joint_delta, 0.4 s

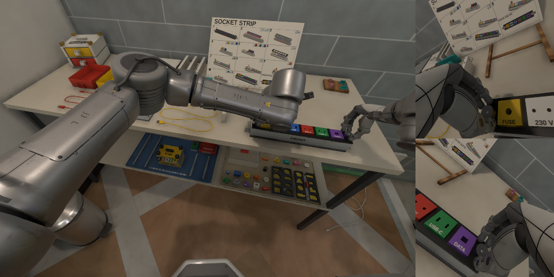R joints 25 103 -48 125 48 -42 70, 537 -512 916, 0 0 -100, 98 -18 0, 25, tips 15 29 134, 25 71 135, 7 70 135, -11 43 72. L joints 92 6 -86 86 56 -91 115, 617 -203 916, 0 0 -100, -97 -23 0, 24, tips 15 -30 134, 26 -69 136, 7 -70 135, -11 -43 72. Torso joints 668. Base. Camera 133 -7 1364, 66 -2 -75, -3 -100 0

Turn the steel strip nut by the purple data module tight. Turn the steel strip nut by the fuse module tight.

R500500500500500500500495t500499500i500495500m500492500r500500500 L500500500500500500499493t500500500i500509500m500505500r500500500
